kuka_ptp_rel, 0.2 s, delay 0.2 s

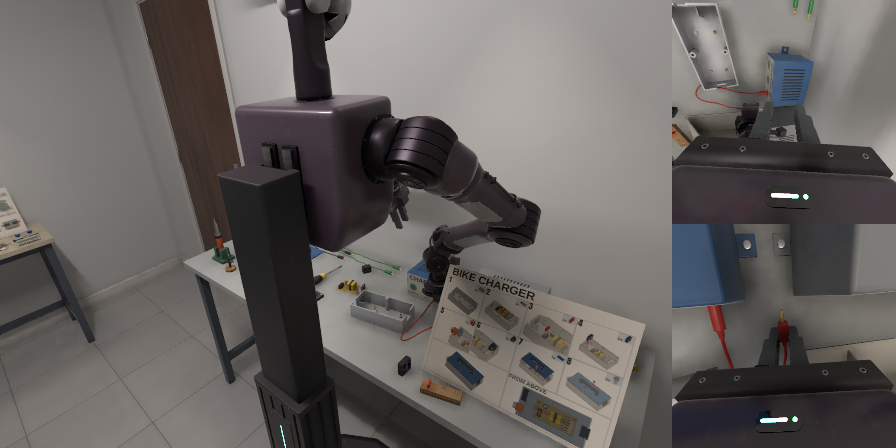R joints 49 22 -96 72 -53 -44 -50, 434 -119 817, 19 -16 -97, 1 -99 17, 12. L joints 88 32 -101 118 -73 -26 85, 437 60 1093, 33 -9 -94, 94 4 33, 28. Torso joints 926. Base. Camera -470 -548 1586, 65 64 -41, 67 -73 -9

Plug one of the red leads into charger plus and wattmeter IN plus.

R: PTP_REL {A1 0.43, A2 -0.09, A3 -0.06, A4 -1.23, A5 -2.63, A6 -1.31, A7 0.61}
R: GRIP(0.0)
L: PTP_REL {A1 -0.01, A2 0.10, A3 -0.01, A4 0.04, A5 0.05, A6 -0.01, A7 -0.07}
